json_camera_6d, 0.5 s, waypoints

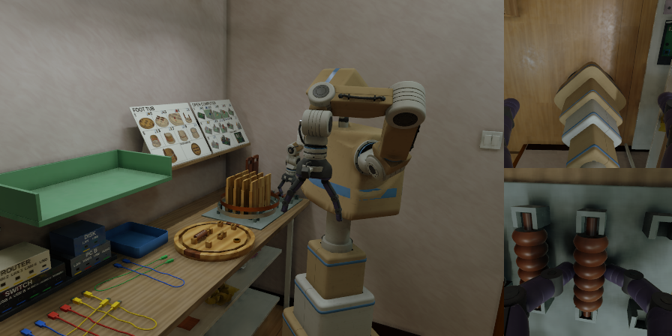R 201 170 2222, -17 94 31, 86 30 -42, 25, tips 0 -20 146, 0 22 147. L 158 116 978, -2 97 23, -92 -11 37, 126, tips 0 75 146, 0 -74 147. Base. Camera 716, 2 -97 -24
{"right": {"position": [0.201, 0.170, 2.222], "rotation": [0.483, -0.192, 0.854, 0.858, 0.297, -0.418], "gripper": 0.025, "thumb": [0.000, -0.020, 0.146], "index": [0.000, 0.022, 0.147]}, "left": {"position": [0.158, 0.116, 0.978], "rotation": [-0.386, 0.206, -0.899, -0.922, -0.113, 0.370], "gripper": 0.126, "thumb": [0.000, 0.075, 0.146], "index": [0.000, -0.074, 0.147]}, "base": [0.000, 0.000, 0.000]}

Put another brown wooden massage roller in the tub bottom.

{"right": {"position": [0.202, 0.146, 2.214], "rotation": [0.483, -0.192, 0.855, 0.859, 0.297, -0.418], "gripper": 0.007, "thumb": [0.000, -0.004, 0.140], "index": [0.000, -0.002, 0.138]}, "left": {"position": [0.158, 0.116, 0.978], "rotation": [-0.386, 0.207, -0.899, -0.922, -0.114, 0.370], "gripper": 0.126, "thumb": [0.000, 0.075, 0.146], "index": [0.000, -0.074, 0.147]}, "base": [0.000, 0.000, 0.000]}
